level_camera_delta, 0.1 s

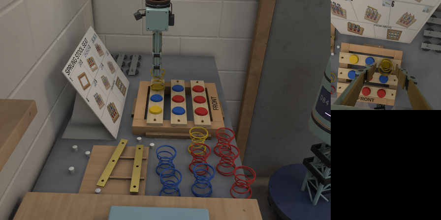R -19 570 1191, 0 100 0, 2 0 100, 75. Base. Camera 1575, 1 55 84, 100 -2 0

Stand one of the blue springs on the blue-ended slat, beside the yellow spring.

R501479484 B500500500
